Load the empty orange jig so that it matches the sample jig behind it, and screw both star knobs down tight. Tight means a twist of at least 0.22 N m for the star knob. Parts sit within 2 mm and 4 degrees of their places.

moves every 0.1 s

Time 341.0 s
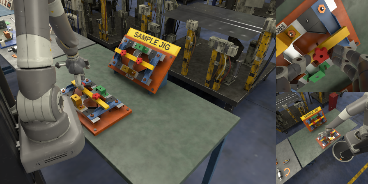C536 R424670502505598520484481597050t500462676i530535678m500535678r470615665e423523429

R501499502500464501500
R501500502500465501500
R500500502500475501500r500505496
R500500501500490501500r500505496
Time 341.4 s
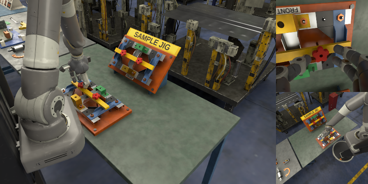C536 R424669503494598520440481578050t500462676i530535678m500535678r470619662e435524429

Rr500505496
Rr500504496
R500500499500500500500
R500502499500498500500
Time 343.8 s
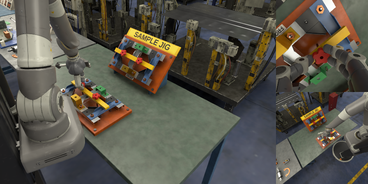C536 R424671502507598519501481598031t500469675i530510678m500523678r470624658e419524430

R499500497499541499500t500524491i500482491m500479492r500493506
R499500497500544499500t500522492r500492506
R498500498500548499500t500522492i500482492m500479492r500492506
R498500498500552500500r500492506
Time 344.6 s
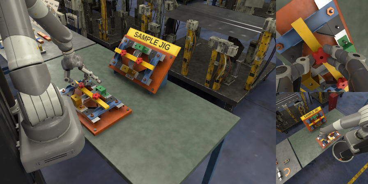C536 R422671501520598494598481506027t500471675i530509678m500521678r470605672e395533437

R499500499500524500500
Rr500495502
hold
Rr500497501
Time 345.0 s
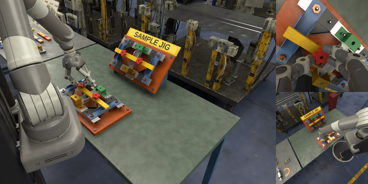C536 R422671501518598490597480485027t500471675i530509678m500521678r470598675e393535438

R500500499500505500500r500497501e504499502
R499500499500521500500e506502506
R499500500500534500500
R499500500500538501500
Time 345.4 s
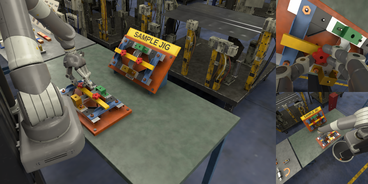C536 R421671501515598485588480458027t500471675i530509678m500521678r470595676e393536441

R499500500500532501500
R499500499500518500500
hold
hold
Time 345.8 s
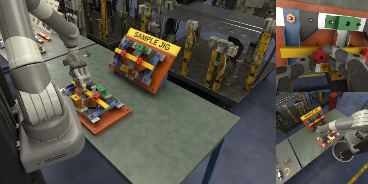C536 R421671501510598481571480433027t500471675i530509678m500521678r470595676e393538443

R499500499500516501500
R499500500500532501500
R499500501500538500500
R499500501500536500500
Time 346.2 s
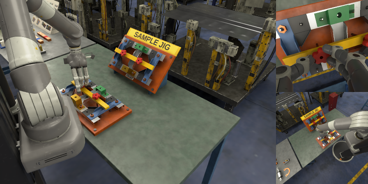C536 R420671502502598479540480411027t500471675i530509678m500521678r470595676e392540445

R499500500501522500500
R499500499501508500500
hold
hold
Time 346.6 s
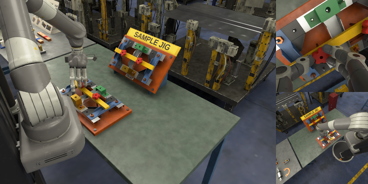C536 R420671502498598479521480404027t500471675i530509678m500521678r470595676e391541445

R500500500500516500500
R500500501500532500500
R500500501500538501500
R500500501500536500500
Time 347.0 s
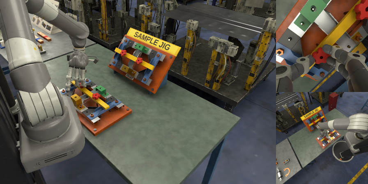C536 R420671503490598482483480404027t500471675i530509678m500521678r470595676e391542446

R500500500500523500500
hold
hold
Rt500517494i500487494m500485495
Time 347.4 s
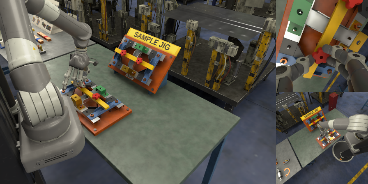C536 R420671503486598484463480409027t500470675i530509678m500521678r470595676e390543447

Rt500506498i500495498m500495498
Rt500499500i500501500m500501500
Rt500498500i500502500m500502500
Rt500498500i500503500m500503500
Rt500497500i500504500m500504500
Rt500488500i500516499m500513500r500514493
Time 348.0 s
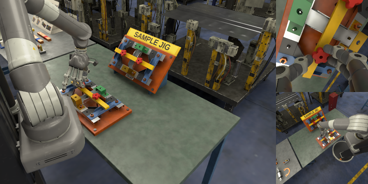C536 R420671503486598484464480409036t500466676i530512677m500525678r470596676e390543446

Rt500486500i500529499r500517491
Rt500492500i500527499m500508500r500516490
Rt500500501i500512501r500516489
Rt500505500i500501501r500513490
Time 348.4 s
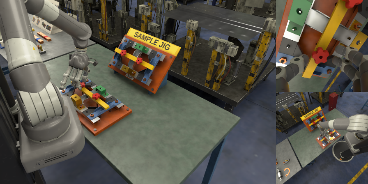C536 R420671503486598484464480409055t500457676i530539677m500535678r470619662e390543446

Rt500506500i500497501r500509493
Rt500504500r500503497
Rr500504496
R500499500500496500500r500503497
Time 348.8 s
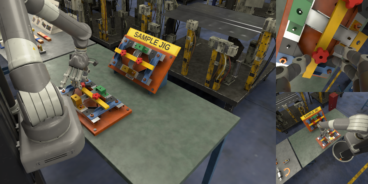C536 R420671503486598484465480409050t500462676i530536678m500535678r470622660e390543446

R499498499500477500500r500504496
R499497497500456500500
R499497497500447500500
R500498497500446500500
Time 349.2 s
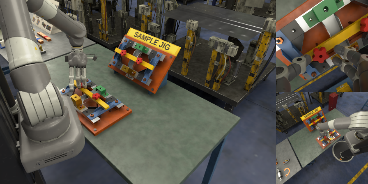C536 R420670502499598479528480406050t500462676i530536678m500535678r470622660e392540445

R500499497500445500500
R501500497500446500500
R501500497500446500500
R502500497500446500500e504488486
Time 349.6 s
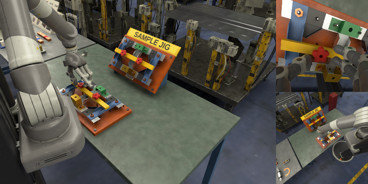C536 R421670501514598485589481458050t500462676i530536678m500535678r470622660e395536441

R502499498500446500500
R502499498500446500500
R504500499501446500500
R504500499501450500500
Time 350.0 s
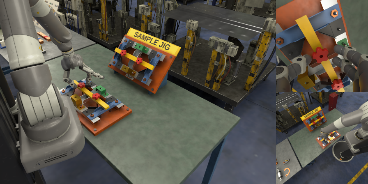C536 R423670500521598501591481537050t500462676i530536678m500535678r470622660e400530435

R502499499500470500500
R500499500500490500500
hold
hold
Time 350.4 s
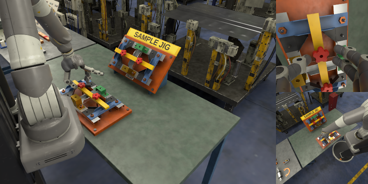C536 R423670501520598504582481553050t500462676i530536678m500535678r470622660e403528433

R500502500500497500500
R500503500500494500500
R500502500500496500500t500505500i500495500m500495500r500503497
hold
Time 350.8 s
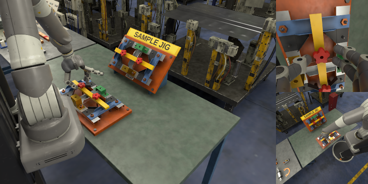C536 R423671501520598506579481558045t500464676i530533678m500533678r470621660e403528433

R501500500t500505500i500495500m500495500
Rt500505500i500495500m500495500
Rt500505500i500495500m500495500
Rt500505500i500495500m500495500
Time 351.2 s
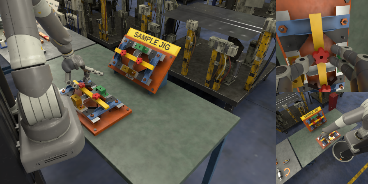C536 R423671501520598505579481558035t500469676i530527678m500527678r470621660e404528433

Rt500499500i500495500m500495500
Rt500499500i500495500m500495500
Ri500495500m500495500
Ri500495500m500495500
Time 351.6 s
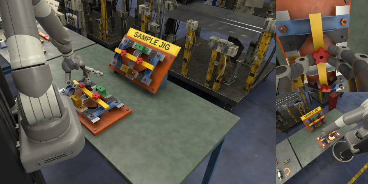C536 R423671501520598506579481558030t500468676i530522678m500522678r470621660e404528433

Ri500495500m500499500
Ri500495500
Ri500495500
Ri500495500
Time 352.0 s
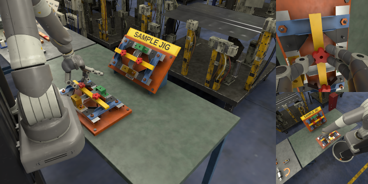C536 R423671501520598506579481558030t500468676i530516678m500522678r470621660e404528433

Ri500495500
Ri500495500
Ri500495500
Rt500501500i500499500
Rt500510497i500494497m500492497r500502498
Rt500519494i500487494m500485495r500498501
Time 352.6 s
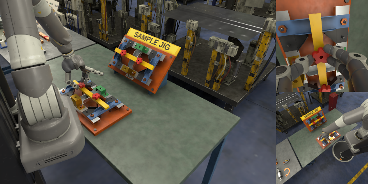C536 R423671501520598506579481557029t500469676i530511678m500521678r470621661e404528433

Rt500525491i500482491m500481493r500495504
Rr500494505
Rt500521492i500484492m500484494r500495504
R499500499500508500500t500523491i500482492m500482493r500496503
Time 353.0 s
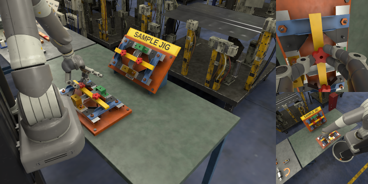C536 R423671501520598506579480558025t500472675i530510677m500519677r470612667e403528433

R498500499500523501500
R498500500500534501500t500520493i500484493m500484494r500497502
R498500500500537500500t500521492i500483492m500483494
R498500500500529500500t500520493i500484493
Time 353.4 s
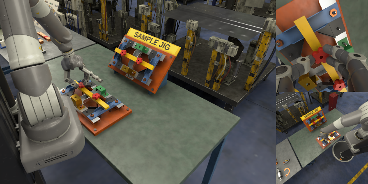C536 R422671500521598497596480518025t500472675i530510678m500520677r470608670e399531436

R499499500500514500500t500518494i500486494m500485495
Rt500519493i500485493m500484494
Rt500522492i500484492m500482493
R500500500500501501500t500523491i500483492m500481493
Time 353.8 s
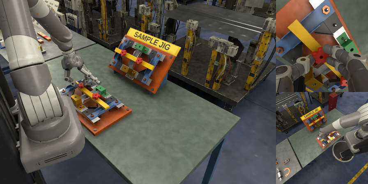C536 R422671500520598494598480507025t500472675i530510677m500520678r470607671e398532437

hold
hold
R498500500500522500500
R498500501500541500500
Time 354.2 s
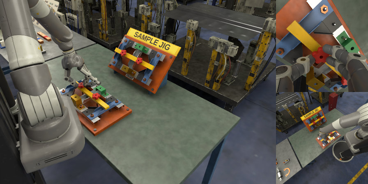C536 R422671500519598491598480494025t500472675i530510677m500520678r470608671e397533438

R498500501500531500500
hold
hold
R500500500501501501500
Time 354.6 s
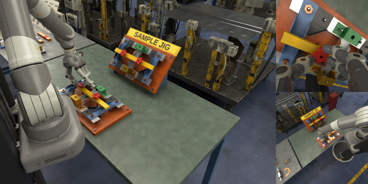C536 R421671501517598486593480469026t500472675i530509677m500520678r470608671e395535440

hold
hold
R499500501500518500500e494505504
R499500501500532500500
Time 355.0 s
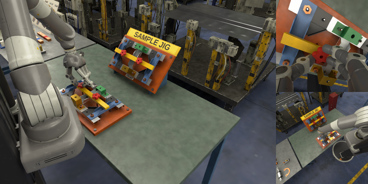C536 R421671501515598485589480460026t500471675i530509677m500520678r470608671e394536440

R499500501500524501500
R500500500501510501500
hold
Ri500486493m500479492
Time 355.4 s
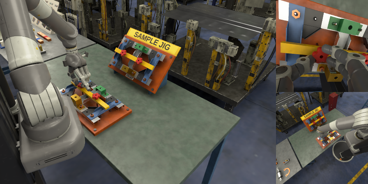C536 R421671501512598483580480443026t500471675i530508677m500521678r470608671e393537442

Rt500518494i500490496m500484495
Rt500506499i500496499m500494499
Rt500499500i500501500m500501500
Rt500498500i500502500m500502500
Rt500497500i500504500m500503500
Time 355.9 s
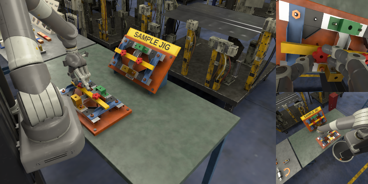C536 R421670501512598483580481443030t500470676i530508677m500523678r470608671e393537442

Rt500497499i500505500m500504500
Rt500488500i500522501m500513500r500508494
Rt500486499i500525501r500512491
Rt500492500i500529502m500508500r500513490
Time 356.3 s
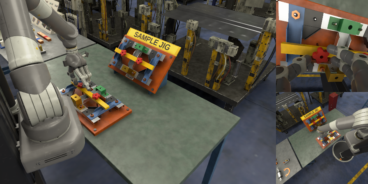C536 R421671501511598483579481442050t500460676i530525677m500533678r470614666e394537442

Rt500499500i500514501m500502500r500510492
R500498500t500505501i500504501
R500488500t500505500i500498500r500503497
R500477499e508488488
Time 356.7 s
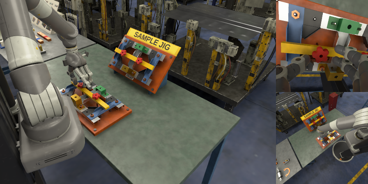C536 R421669501511598483579481442052t500460676i530537678m500536678r470623659e394536440

R500468496501500501500r500502498e516480481
R501465493502500502500t500496500i500504500m500505500r500504496e518476474
R501464487504500503500t500487500i500513500m500513499e524473466
R500465482505500503500t500480500i500521500m500521499e527473459
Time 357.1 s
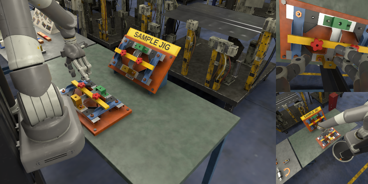C536 R421654498508599487579486441060t500457676i530541678m500541678r470622660e403526429

R501466479506500503500t500475500i500525500m500525500e526475457
R501467479505500504500t500474500i500526500m500526500e528478456
R500467481505500504500t500472500i500524500m500527500
R500469482504500503500t500470499i500524500m500526499
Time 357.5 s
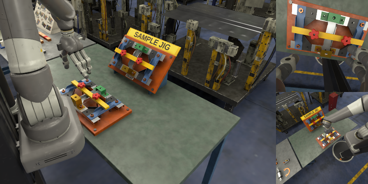C536 R421639489503600496580496440123t500428677i530573679m500573679r470622660e415516409

R500479484503500502500t500480499i500514500
R500490489502500502500t500491500i500510500
R499497495t500497499
Ri500502500
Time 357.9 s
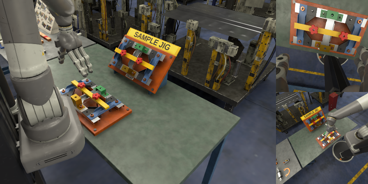C536 R421633484500600500580500440152t500409676i530591678m500591678r470622660e421513399

hold
hold
Rt500499500
hold
